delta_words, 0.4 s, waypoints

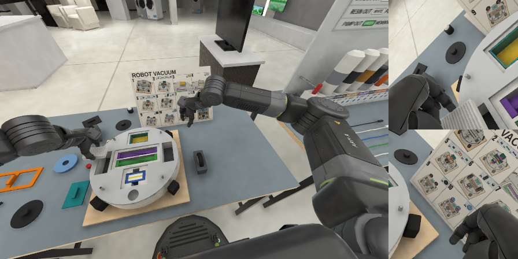R -33 410 413, -12 99 -10, -57 1 82, 19, tips 15 23 124, 15 70 126, 7 44 74, -10 40 66, -22 39 60. L -376 429 269, -8 99 -9, 21 -7 -98, 26, tips 15 -18 124, 15 -73 125, 6 -44 63, -10 -41 57, -22 -42 52. Base. Head -11 46. Camera 1378, 1 75 67, 100 -1 0

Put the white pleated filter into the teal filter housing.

R right 1 tipaway 0 open 1t500500500i500500500m500500500r500500500l501500499 L right 80 up 3 away 77 tipnear 2 tipleft 2 close 15t501482496i502517496m500499499r499498498l500500500 B500500500
